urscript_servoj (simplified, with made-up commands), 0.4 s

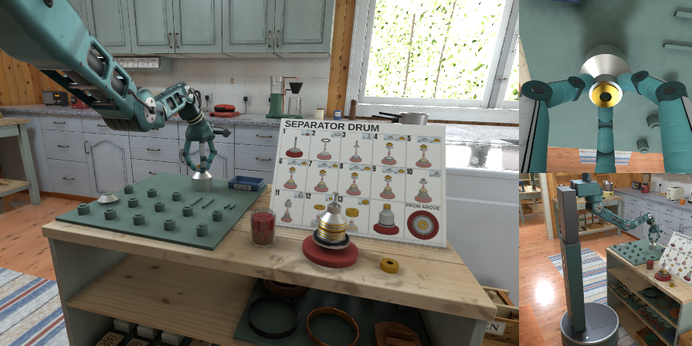R joints -16 51 52 -23 -69 -145, 676 111 88, 0 0 -100, -95 30 0, 29, tips 0 -23 152, 20 12 152, -20 11 152. Torso joints 628. Base. Camera -102 -421 340, 89 37 -28, 39 -92 3
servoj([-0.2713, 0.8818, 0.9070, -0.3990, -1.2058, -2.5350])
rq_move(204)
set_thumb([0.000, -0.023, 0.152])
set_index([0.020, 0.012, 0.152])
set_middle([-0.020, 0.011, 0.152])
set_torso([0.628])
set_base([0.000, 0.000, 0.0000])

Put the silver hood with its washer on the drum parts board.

servoj([-0.2708, 0.8857, 0.8924, -0.4003, -1.1959, -2.5312])
rq_move(201)
set_thumb([0.000, -0.025, 0.152])
set_index([0.021, 0.012, 0.152])
set_middle([-0.021, 0.012, 0.152])
